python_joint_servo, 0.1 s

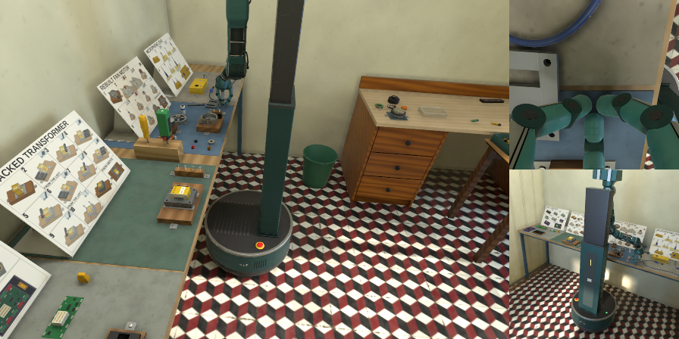R joints 79 5 75 36 -57 116, 200 -348 823, 1 -1 -100, -87 50 -1, 7, tips 0 -12 153, 10 6 153, -10 6 153. Torso joints 835. Base. Camera -84 1228 1573, 4 -79 -61, -100 -9 4
arm.servo_j([1.387, 0.085, 1.315, 0.629, -0.995, 2.033])
arm.gripper.move(0.007)
arm.move_thumb(0.000, -0.012, 0.153)
arm.move_index(0.010, 0.006, 0.153)
arm.move_middle(-0.010, 0.006, 0.153)
torso.move(0.835)
base.move(0.000, 0.000, 0.000)

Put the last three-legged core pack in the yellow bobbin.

arm.servo_j([1.390, 0.072, 1.389, 0.604, -1.048, 2.073])
arm.gripper.move(0.006)
arm.move_index(0.009, 0.006, 0.152)
arm.move_middle(-0.010, 0.006, 0.152)
